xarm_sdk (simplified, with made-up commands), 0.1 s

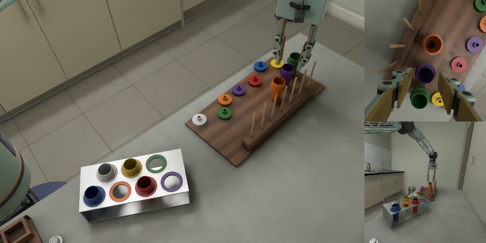R 919 -546 935, 0 0 -100, -26 97 0, 55. Base. Camera 174 -884 1633, 39 48 -79, 70 -71 -9
arm.set_servo_cartesian([918.6, -545.8, 934.6, 180.0, -0.1, -165.1])
arm.set_gripper_position(266)
base.move(0.0, 0.0, 0.0)

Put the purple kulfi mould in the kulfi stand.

arm.set_servo_cartesian([918.6, -545.8, 917.6, 180.1, 0.0, -165.1])
